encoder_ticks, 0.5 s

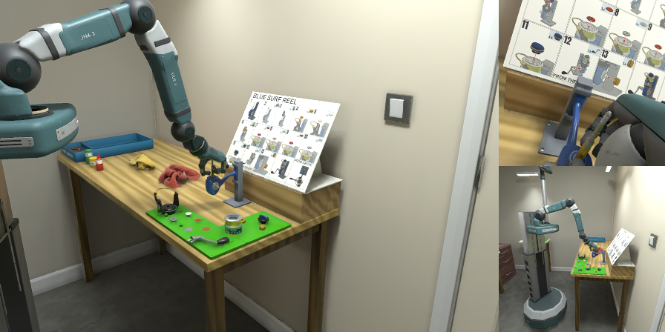R joints -32 62 103 -26 29, 534 335 934, -5 32 -95, 99 16 0, 8, tips 17 30 106, 18 64 108, 7 43 74. Torso joints 851. Base. Camera 419 -990 1391, 17 94 -30, 98 -18 0
1680,2754,3223,1752,2383,8,17,30,106,18,64,108,7,43,74,851,0,0,2048

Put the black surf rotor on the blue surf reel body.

1679,2618,3295,1815,2384,14,17,27,106,17,67,108,7,43,74,852,0,0,2048
